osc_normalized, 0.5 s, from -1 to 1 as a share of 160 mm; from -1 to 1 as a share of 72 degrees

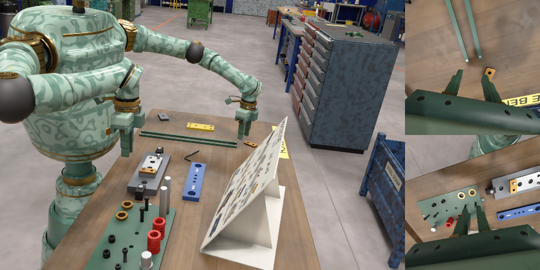R 332 -203 206, 1 0 -100, -19 98 0, 19. L 534 393 61, 0 -1 -100, 25 97 -1, 44. Base. Camera 786 -957 663, -28 87 -42, 94 34 9

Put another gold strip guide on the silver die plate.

[0.000, 0.000, 0.000, 0.000, 0.000, 0.000, 0.66, 0.137, 0.268, -0.156, -0.004, -0.004, -0.037, 0.20, 0.000, 0.000, 0.000]
